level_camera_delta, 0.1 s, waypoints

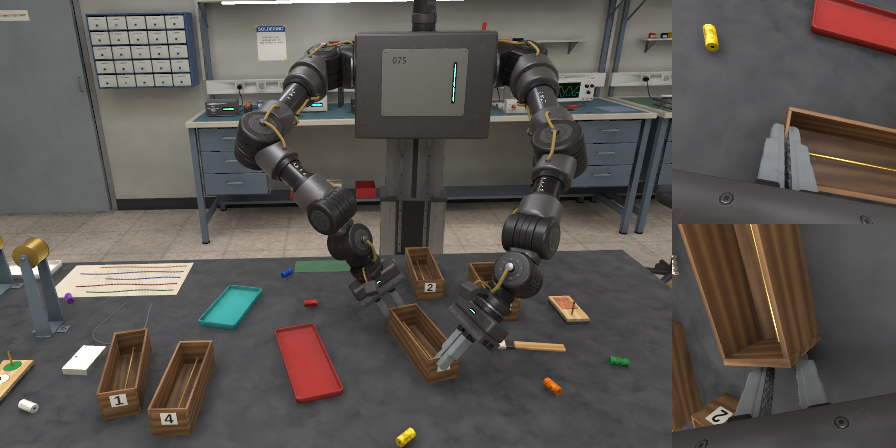R 128 612 972, 51 86 0, -83 49 -25, 21. L 188 588 778, -65 74 -19, -29 0 96, 3. Base. Camera 635, -1 37 93, 100 2 0

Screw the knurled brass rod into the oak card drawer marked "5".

R502500500495499519500 L500500500499500499498 B500500500
